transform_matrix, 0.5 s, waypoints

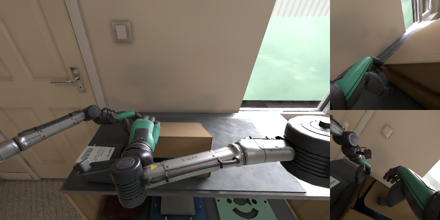R 485 97 976, 60 2 -80, 80 3 60, 59, tips 14 9 125, 21 82 125, 4 82 125, -13 83 122, -28 85 109. L 643 166 865, 5 -38 -92, -85 48 -24, 62, tips 15 -9 125, 21 -87 126, 4 -84 126, -12 -84 122, -27 -87 109. Base. Camera 154 6 1301, 83 6 -55, 6 -100 -1
right matrix: -0.035 0.800 0.598 0.485 0.999 0.028 0.020 0.097 -0.001 0.599 -0.801 0.976; gripper: 0.059; thumb: 0.014 0.009 0.125; index: 0.021 0.082 0.125; middle: 0.004 0.082 0.125; ring: -0.013 0.083 0.122; little: -0.028 0.085 0.109
left matrix: -0.531 -0.846 0.052 0.643 -0.794 0.476 -0.378 0.166 0.295 -0.242 -0.924 0.865; gripper: 0.062; thumb: 0.015 -0.009 0.125; index: 0.021 -0.087 0.126; middle: 0.004 -0.084 0.126; ring: -0.012 -0.084 0.122; little: -0.027 -0.087 0.109
base: 0.000 0.000 0.000

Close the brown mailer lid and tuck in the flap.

right matrix: -0.034 0.801 0.597 0.497 0.999 0.030 0.017 0.096 -0.004 0.598 -0.802 0.965; gripper: 0.041; thumb: 0.016 0.015 0.125; little: -0.027 0.084 0.109
left matrix: -0.534 -0.844 0.050 0.643 -0.792 0.478 -0.379 0.166 0.296 -0.242 -0.924 0.865; gripper: 0.059; index: 0.021 -0.081 0.125; little: -0.027 -0.086 0.109
